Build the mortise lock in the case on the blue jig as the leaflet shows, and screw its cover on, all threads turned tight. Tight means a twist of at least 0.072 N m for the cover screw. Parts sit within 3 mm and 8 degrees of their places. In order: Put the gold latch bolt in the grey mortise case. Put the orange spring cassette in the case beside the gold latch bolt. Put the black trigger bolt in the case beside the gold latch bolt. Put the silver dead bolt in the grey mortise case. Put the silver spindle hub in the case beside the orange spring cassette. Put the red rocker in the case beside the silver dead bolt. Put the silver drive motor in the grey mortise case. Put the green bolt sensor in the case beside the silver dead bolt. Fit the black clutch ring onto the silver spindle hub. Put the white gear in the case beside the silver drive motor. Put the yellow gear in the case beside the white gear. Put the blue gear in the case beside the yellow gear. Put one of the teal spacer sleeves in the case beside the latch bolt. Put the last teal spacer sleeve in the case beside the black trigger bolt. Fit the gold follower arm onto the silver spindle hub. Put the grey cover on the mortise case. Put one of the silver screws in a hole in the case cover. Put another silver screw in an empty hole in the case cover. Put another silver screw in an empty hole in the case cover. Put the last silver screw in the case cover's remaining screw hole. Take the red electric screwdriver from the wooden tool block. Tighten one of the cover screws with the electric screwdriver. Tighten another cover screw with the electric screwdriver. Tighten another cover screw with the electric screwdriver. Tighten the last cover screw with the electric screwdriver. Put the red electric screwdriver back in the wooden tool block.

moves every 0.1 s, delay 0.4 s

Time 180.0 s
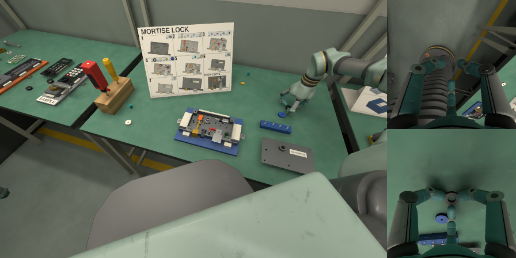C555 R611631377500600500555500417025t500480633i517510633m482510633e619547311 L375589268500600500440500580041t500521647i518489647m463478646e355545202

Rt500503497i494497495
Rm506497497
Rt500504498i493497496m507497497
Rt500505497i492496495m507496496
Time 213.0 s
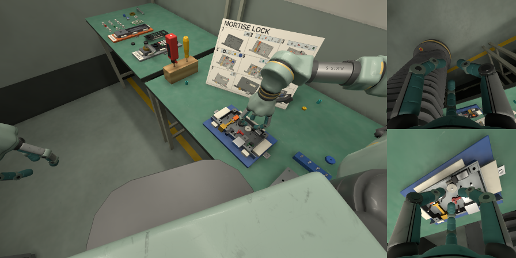C555 R554615342501600503464504407029t500477646i519511646m480511646e618546313 L394589288500600500440500580041t500521647i518489647m463478646e354538231

R579498535499491500500
R580498535499490500500
R581498535499490500500
R581498535499490500500
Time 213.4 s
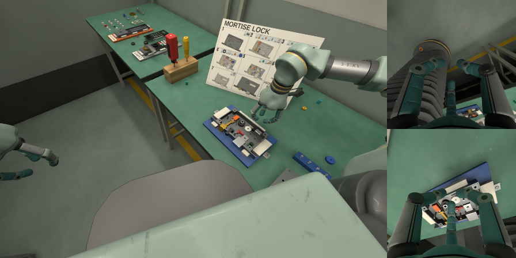C555 R567613348501600503467503406024t500480646i517510646m483509646e623545307 L394589288500600500440500580041t500521647i518489647m463478646e354538231

R581499535500490500500
R581499535500490500500e494496510 Le501500502
R579503535500490499500
R576508534500491499500
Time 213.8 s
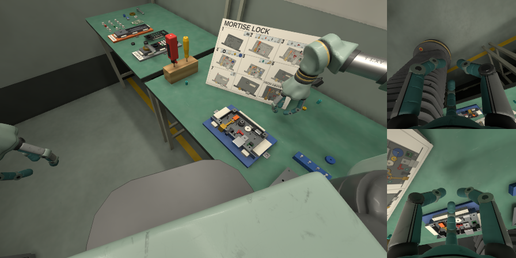C555 R590613359500600501476501403026t500479647i518511646m482510646e627546299 L394589288500600500440500580041t500521647i518489647m463478646e353538231

R562519527500493499500
R546529519500495499500
R527529510
R513523505
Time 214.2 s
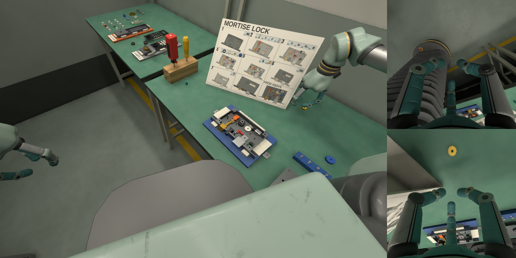C555 R614613370499600500486500401026t500479647i518511646m482510646e627546300 L394589288500600500440500580041t500521647i518489647m463478646e353538231

R504512501501499499500
hold
hold
R500499499
